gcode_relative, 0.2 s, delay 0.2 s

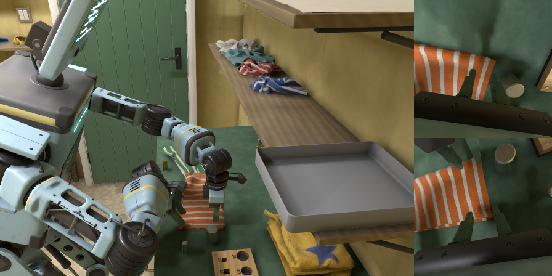R 434 -65 843, 47 5 -88, -10 -99 -10, 38. L 550 -68 845, 0 1 -100, -11 -99 -1, 29. Base. Camera 427 -932 1600, 9 88 -47, 99 -11 0

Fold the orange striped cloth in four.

T2 G91 G1 X1.2 Y-0.9 Z-1.3
